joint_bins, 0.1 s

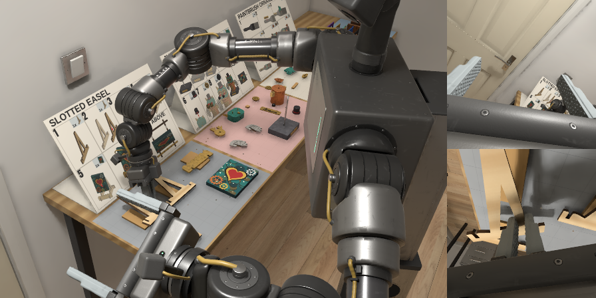R joints 86 8 -108 72 -60 21 -18, 533 -27 911, -23 30 -93, -12 -95 -27, 11. L joints 3 63 54 129 -65 4 -58, 463 457 1326, 90 -42 -7, -35 -83 43, 110. Torso joints 806. Base. Camera 276 853 1791, 6 -79 -61, -100 -9 3

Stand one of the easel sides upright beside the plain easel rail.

127 134 129 140 135 120 120 0 128 128 128 128 128 128 128 255 128 128 128 128
